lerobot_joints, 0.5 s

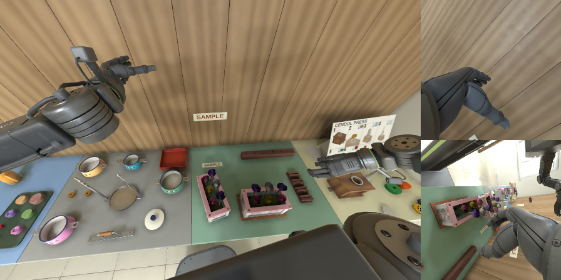R joints 65 119 -92 111 145 -58 -144, 284 -460 279, 53 4 -85, -13 99 -4, 46, tips 12 10 104, 20 68 106, 5 69 106, -9 34 55, -18 33 50. L joints 88 45 -72 132 14 -78 166, 539 62 592, 67 -74 -4, -74 -67 1, 81, tips 13 10 103, 18 -89 104, 3 -90 105, -11 -90 102, -24 -88 86. Torso joints 858. Base. Camera 128 -21 726, 65 -16 -74, -25 -97 0
{"right_j1.pos": 65.2, "right_j2.pos": 118.8, "right_j3.pos": -92.0, "right_j4.pos": 111.3, "right_j5.pos": 145.2, "right_j6.pos": -57.7, "right_j7.pos": -144.3, "right_grip.pos": 57, "right_thumb_x.pos": 12.4, "right_thumb_y.pos": 10.4, "right_thumb_z.pos": 104.3, "right_index_x.pos": 20.2, "right_index_y.pos": 68.4, "right_index_z.pos": 105.5, "right_middle_x.pos": 5.4, "right_middle_y.pos": 69.0, "right_middle_z.pos": 105.7, "right_ring_x.pos": -8.7, "right_ring_y.pos": 34.0, "right_ring_z.pos": 55.2, "right_little_x.pos": -17.9, "right_little_y.pos": 32.7, "right_little_z.pos": 50.0, "left_j1.pos": 87.7, "left_j2.pos": 45.4, "left_j3.pos": -72.5, "left_j4.pos": 132.0, "left_j5.pos": 14.3, "left_j6.pos": -77.5, "left_j7.pos": 165.5, "left_grip.pos": 100, "left_thumb_x.pos": 12.7, "left_thumb_y.pos": 10.3, "left_thumb_z.pos": 103.3, "left_index_x.pos": 17.7, "left_index_y.pos": -89.0, "left_index_z.pos": 104.3, "left_middle_x.pos": 3.4, "left_middle_y.pos": -89.5, "left_middle_z.pos": 105.3, "left_ring_x.pos": -10.5, "left_ring_y.pos": -90.1, "left_ring_z.pos": 102.1, "left_little_x.pos": -23.6, "left_little_y.pos": -87.9, "left_little_z.pos": 85.7, "t1.pos": 857.9, "forward.pos": 0.0, "left.pos": 0.0, "turn_left.pos": 0.0}

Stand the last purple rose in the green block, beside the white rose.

{"right_j1.pos": 71.6, "right_j2.pos": 117.2, "right_j3.pos": -99.2, "right_j4.pos": 104.9, "right_j5.pos": 144.1, "right_j6.pos": -58.1, "right_j7.pos": -145.2, "right_grip.pos": 57, "right_thumb_x.pos": 12.2, "right_thumb_y.pos": 10.3, "right_thumb_z.pos": 104.3, "right_index_x.pos": 20.2, "right_index_y.pos": 69.3, "right_index_z.pos": 105.5, "right_middle_x.pos": 5.4, "right_middle_y.pos": 69.0, "right_middle_z.pos": 105.7, "right_ring_x.pos": -8.7, "right_ring_y.pos": 34.0, "right_ring_z.pos": 55.2, "right_little_x.pos": -17.5, "right_little_y.pos": 32.7, "right_little_z.pos": 50.1, "left_j1.pos": 88.0, "left_j2.pos": 45.4, "left_j3.pos": -72.3, "left_j4.pos": 131.9, "left_j5.pos": 14.7, "left_j6.pos": -77.6, "left_j7.pos": 165.4, "left_grip.pos": 100, "left_thumb_x.pos": 12.7, "left_thumb_y.pos": 10.3, "left_thumb_z.pos": 103.3, "left_index_x.pos": 17.7, "left_index_y.pos": -89.0, "left_index_z.pos": 104.3, "left_middle_x.pos": 3.4, "left_middle_y.pos": -89.5, "left_middle_z.pos": 105.3, "left_ring_x.pos": -10.5, "left_ring_y.pos": -90.1, "left_ring_z.pos": 102.1, "left_little_x.pos": -23.6, "left_little_y.pos": -87.9, "left_little_z.pos": 85.7, "t1.pos": 855.8, "forward.pos": 0.0, "left.pos": -0.1, "turn_left.pos": 0.0}
